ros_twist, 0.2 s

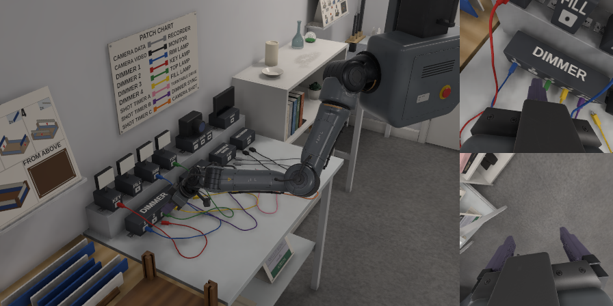R 448 -490 176, 0 0 -100, 0 -100 0, 94. L 319 754 72, 43 48 -76, 75 -66 0, 0. Base. Camera -1008 1194 1126, 76 -40 -51, -47 -88 0

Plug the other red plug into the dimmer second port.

right_twist: {linear: {x: 0.000, y: 0.000, z: 0.000}, angular: {x: 0.00, y: 0.00, z: 0.00}}
right_gripper: {position: 0.094}
left_twist: {linear: {x: 0.001, y: -0.006, z: -0.121}, angular: {x: -0.01, y: 0.01, z: 0.00}}
left_gripper: {position: 0.000}
cmd_vel: {linear: {x: 0.000, y: 0.000}, angular: {z: 0.00}}
